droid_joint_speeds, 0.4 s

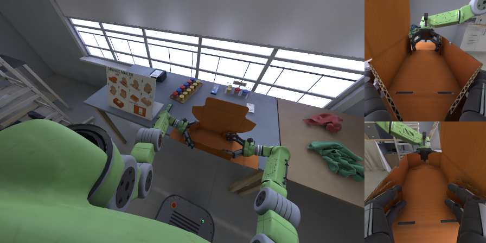R joints 14 5 48 26 110 -123 27, 532 -73 817, 0 94 -34, 100 0 0, 94, tips 18 -56 147, 18 54 147, -18 51 147, -18 -51 147. L joints 19 16 48 1 114 -125 14, 530 107 811, 1 -98 -22, -100 -1 0, 126, tips 18 93 134, 18 -94 134, -18 -94 134, -18 93 134. Torso joints 651. Base. Camera 102 32 1491, 56 25 -79, 41 -91 0

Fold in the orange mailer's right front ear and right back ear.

[-0.01, -0.01, 0.01, 0.01, 0.00, 0.01, 0.00, 0.19, 0.000, 0.005, 0.001, 0.000, 0.003, -0.001, 0.000, 0.000, 0.000, 0.000, 0.000, 0.000, 0.00, 0.00, 0.00, 0.00, 0.00, 0.00, 0.00, 0.00, 0.003, 0.000, -0.001, 0.000, 0.000, 0.000, 0.000, 0.000, 0.000, 0.000, 0.000, 0.000, 0.000, 0.000, 0.000, 0.000]
